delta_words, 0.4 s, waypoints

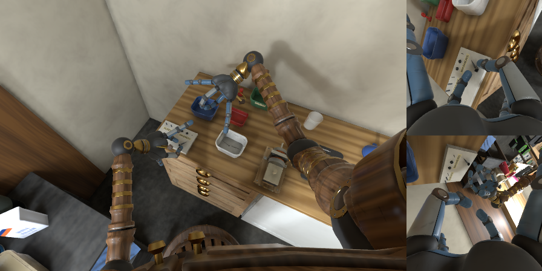R -1 697 567, -72 57 -39, -37 -80 -47, 20, tips 0 -20 163, 146 0 157, 0 20 163, -146 0 158. L -125 849 466, 63 66 41, 55 0 -84, 24, tips 0 22 178, 146 0 158, 0 -21 179, -146 0 158. Base. Head -13 58. Camera 911, 0 85 52, 100 0 0

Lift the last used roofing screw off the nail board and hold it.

R right 33 up 44 away 24 tipnear 16 cw 21 tipleft 7 open 1m500501500r500500500 L down 3 tipaway 0 close 1t500500500i500500500m500500500r500500500 B500500500 E500500
